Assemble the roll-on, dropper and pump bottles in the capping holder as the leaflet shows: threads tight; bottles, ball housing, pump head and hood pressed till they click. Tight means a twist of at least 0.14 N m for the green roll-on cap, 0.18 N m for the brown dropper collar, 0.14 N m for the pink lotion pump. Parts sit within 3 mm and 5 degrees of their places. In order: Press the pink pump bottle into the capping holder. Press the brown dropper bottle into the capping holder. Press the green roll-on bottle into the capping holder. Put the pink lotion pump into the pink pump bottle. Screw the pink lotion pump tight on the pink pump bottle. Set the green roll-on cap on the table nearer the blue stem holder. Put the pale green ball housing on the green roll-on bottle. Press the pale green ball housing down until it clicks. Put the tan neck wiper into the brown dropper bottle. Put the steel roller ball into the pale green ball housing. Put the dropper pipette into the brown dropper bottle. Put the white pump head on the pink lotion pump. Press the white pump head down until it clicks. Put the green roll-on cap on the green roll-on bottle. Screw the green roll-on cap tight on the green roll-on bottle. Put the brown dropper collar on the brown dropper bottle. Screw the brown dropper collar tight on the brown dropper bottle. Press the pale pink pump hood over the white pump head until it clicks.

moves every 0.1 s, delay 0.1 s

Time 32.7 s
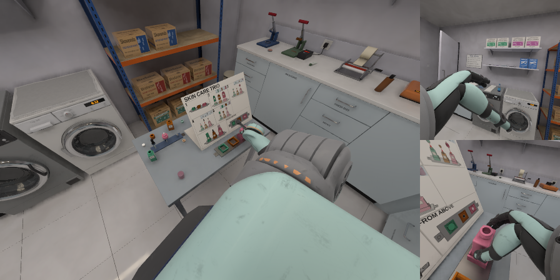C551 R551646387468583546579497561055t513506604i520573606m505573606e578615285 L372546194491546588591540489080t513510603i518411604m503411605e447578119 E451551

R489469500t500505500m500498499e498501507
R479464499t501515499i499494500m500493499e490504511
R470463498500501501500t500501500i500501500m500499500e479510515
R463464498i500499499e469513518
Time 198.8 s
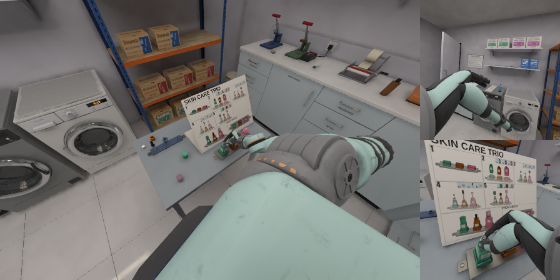C551 R520640359441581507511500599007t514525605i513551606m505537556e605577304 L372546194490546588591540489080t513510603i518411604m503411605e449572117 E451551

Rt500499500
Ri500503500m500500502
Rt499501500i500501500m500499503
Rm500499503
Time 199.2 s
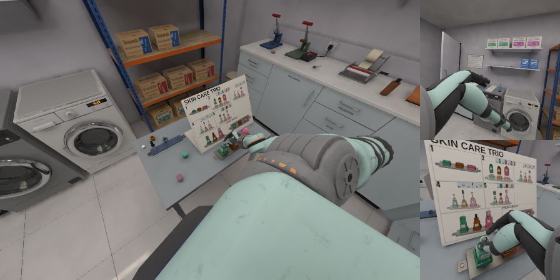C551 R520640359441581507512500599012t514522605i512557606m505537558e605577304 L372546194490546588591540489080t513510603i518411604m503411605e449572117 E451551

Rm500499503
Ri500499500m500500502
Rm500500502
R499498501m500500502
R496491500
R491484499t500498500i500501500m500501501
R477486498500501500500i500502500m500501501e493505513
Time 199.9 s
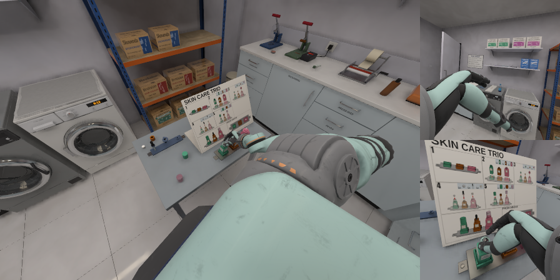C551 R520638359442581507512500599011t513523605i513556606m505536561e605576304 L372546194490546588591540489080t513510603i518411604m503411605e449572117 E451551

R463491496
R454495496500501500500
R451498495500501500500t500499500
R450499495500501500500e462542514
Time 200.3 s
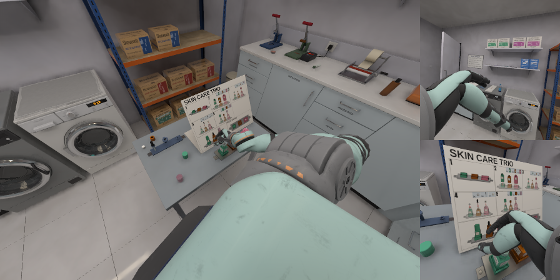C551 R506634357442581508513500599014t513521605i513558606m505537562e598585310 L372546194490546588591540489080t513510603i518411604m503411605e449572117 E451551

R449499496500501500500e457539514
R450499499500501501500e452536512
R450499500499501501500e450533509
R450500502499501500500e448528508
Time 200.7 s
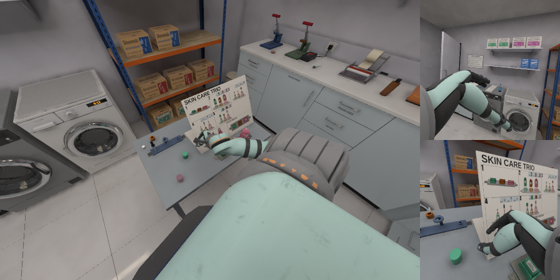C551 R484634355442581509515499599015t513520605i513558606m505537562e579603316 L372546194490546588591540489080t513510603i518411604m503411605e450572117 E451551

R450499504500501500500e447522508
R450499505500502501500e448517508
R451499506e448512507
R452499507500501500500e450507506
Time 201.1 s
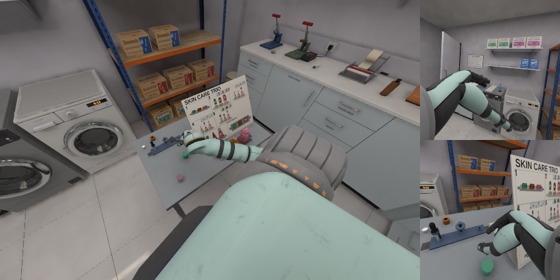C551 R462635356441580510517500598015t513520605i513558606m505537562e556613319 L372546194490546588591540489080t513510603i518411604m503411605e450572117 E451551

R453499507500501500500e451502506
R459499507e458499505
R466499506501501501500e466497504
R475499505
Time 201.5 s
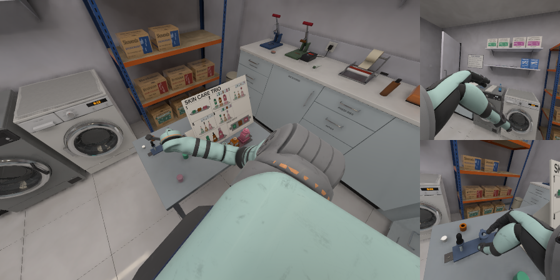C551 R441635359442581511519500598015t513520605i513558606m505537562e535615321 L372546194491546588591540489080t513510603i518411604m503411605e450572117 E451551

R483499503
R492499502
hold
hold
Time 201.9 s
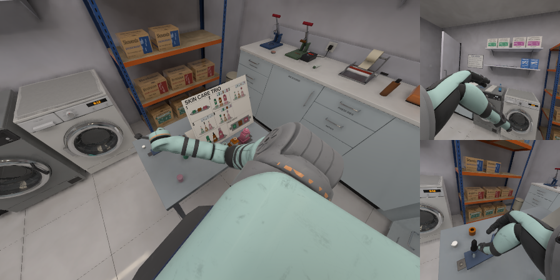C551 R433635360442580512519499598015t513520605i513558606m505537562e527613322 L372546194491546588591540489080t513510603i518411604m503411605e450572117 E451551

hold
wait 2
R503499500
hold
hold
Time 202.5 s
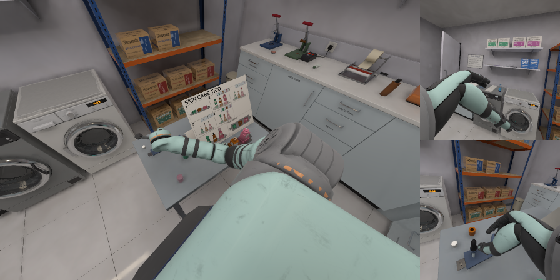C551 R433635360441580512519499598015t513520605i513558606m505537562e527614322 L372546194491546588591540489080t513510603i518411604m503411605e450572117 E451551

hold
R496506501
R491513502t500504500i500496500
R489515502t500506499i500494499m500500499
R489514502499500500500t500503500i500497500m500500501
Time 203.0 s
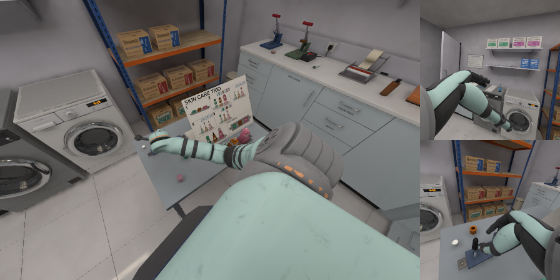C551 R431638360441580512520500598014t513521605i513558606m505537562e525613322 L372546194491546588591540489080t513510603i518411604m503411605e450572117 E451551

R492511503m500500501
R494508502m500500501
R497504501
hold
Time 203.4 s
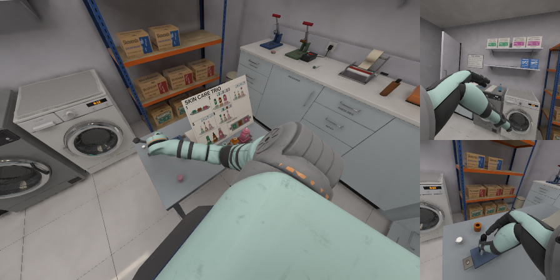C551 R427644361441580511520500598009t513524605i513555606m505536563e522613321 L372546194491546588591540489080t513510603i518411604m503411605e450572117 E451551

hold
Rt500504500i500496500
Rt500506500i501493500
Rt500506500
Rt500506500i501493500
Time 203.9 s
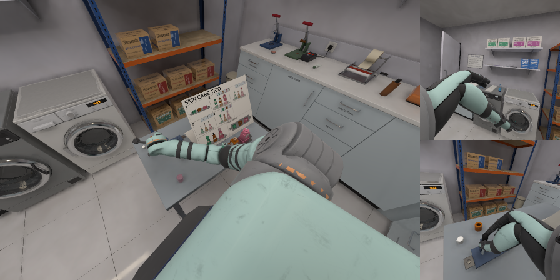C551 R427644361441580511520500598006t513526605i513552606m505536563e521613321 L372546194491546588591540489080t513510603i518411604m503411605e450572117 E451551

Rt500503499i500496499
Rt500507497i501492497m500500498
Rt500508497i501492496m500500497
Rt501510497i502490497
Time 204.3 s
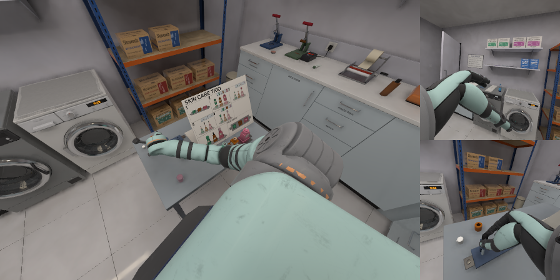C551 R427644361441580511520500598003t513527605i513549606m505537563e521613322 L372546194491546588591540489080t513510603i518411604m503411605e450572117 E451551

Ri501491498m500500497
Rm500500497
hold
R501498500e500498503
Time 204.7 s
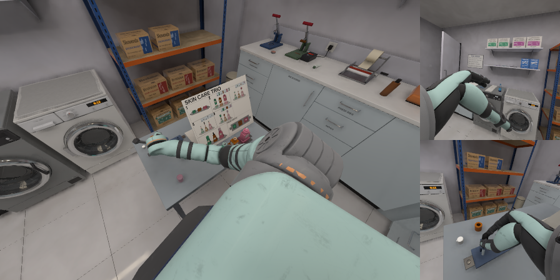C551 R427644361441580511520500598002t513528605i513549606m505537559e521613321 L372546194491546588591540489080t513510603i518411604m503411605e450572117 E451551

R501491500m500500497e500498504
R501483501
R501474501
R504467500
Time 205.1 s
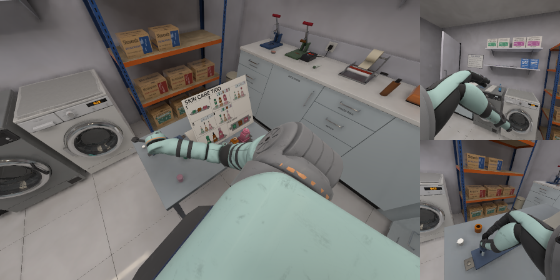C551 R427640361441580511520500598002t513528605i513549606m506537556e522612323 L372546194491546588591540489080t513510603i518411604m503411605e450572117 E451551

R518469499
R533476499500501500500e526504500
R545484499e537505499
R551492499500502500500e543506495
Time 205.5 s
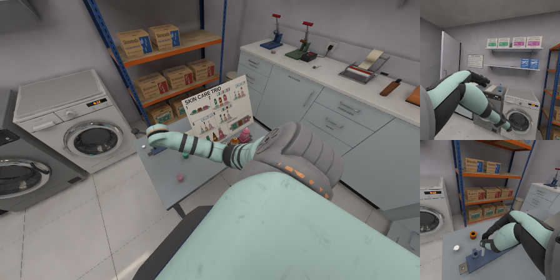C551 R434628361441580511520500598002t513528605i513549606m506537555e527613323 L372546194491546588591540489080t513510603i518411604m503411605e450572117 E451551

R553497499500502500500e546504492
R553497499500502500500e548501492
R553497499500502500500e550497491
R553498499500502500500e550494490
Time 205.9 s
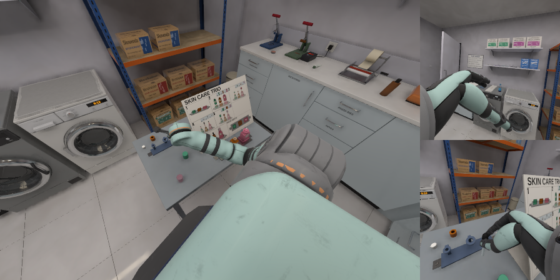C551 R456626360441580513522501598002t513528605i513549606m506537555e546615320 L372546194491546588591540489080t513510603i518411604m503411605e450572117 E451551

R553498500500502499500e551489489
R552498501500502499500e551484488
R552497502500502500500e552478487
R553498504500502500500e552474486
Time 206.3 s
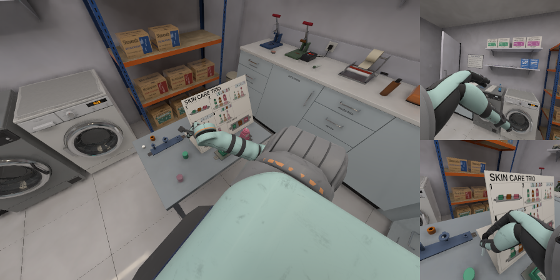C551 R479625360442580515525500597002t513528605i513549606m506537555e569610315 L372546194491546588591540489080t513510603i518411604m503411605e450572117 E451551

R552498506500502500500e549470485
R551497508500502499500e545467483
R550496509500502499500e541463482
R550497510500502500500e537462479
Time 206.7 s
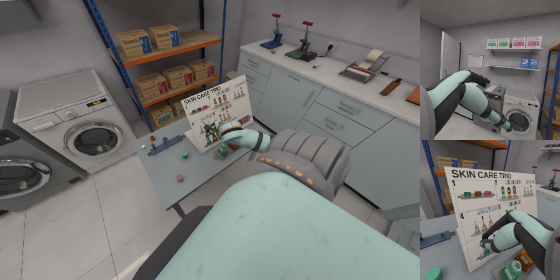C551 R502624363442580516527500596002t513528605i513549606m506537555e590597309 L372546194491546588591540489080t513510603i518411604m503411605e449572117 E451551

R550497511500502500500e532464477
R549498512500502499500e526466478
R543499510500502499500e520471480
R535500509e514478483
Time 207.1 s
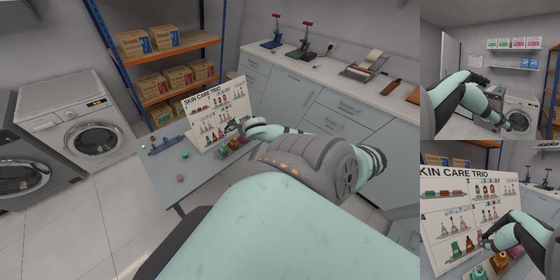C551 R521623367443580517529501596002t513528605i513549606m506537555e605580300 L372546194491546588591540489080t513510603i518411604m503411605e449572117 E451551

R524504507501501500500e508488488
R514507505
R506505503
hold
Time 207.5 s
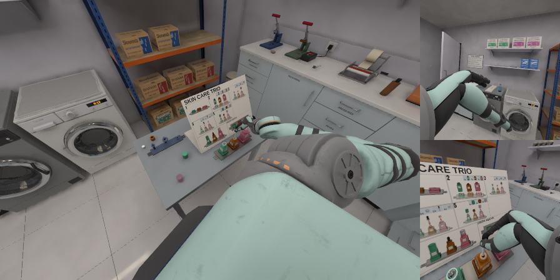C551 R535624370443580519531500595002t513528605i513549606m506537555e609573294 L372546194491546588591540489080t513510603i518411604m503411605e449572117 E451551

hold
hold
R500499500
hold
R499502501501500500500
